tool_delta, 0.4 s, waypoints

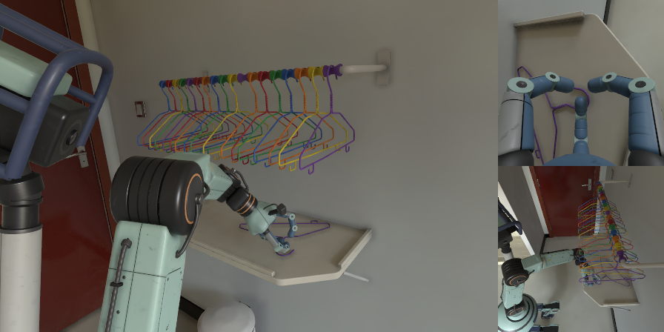R 78 431 746, 65 76 9, -69 64 -35, 21, tips 0 -19 133, 16 9 133, -16 9 133. Base. Camera 490, -2 27 96, 100 7 0

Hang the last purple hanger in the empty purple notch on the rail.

R392500500492519452501t500500500i500500500m500500500
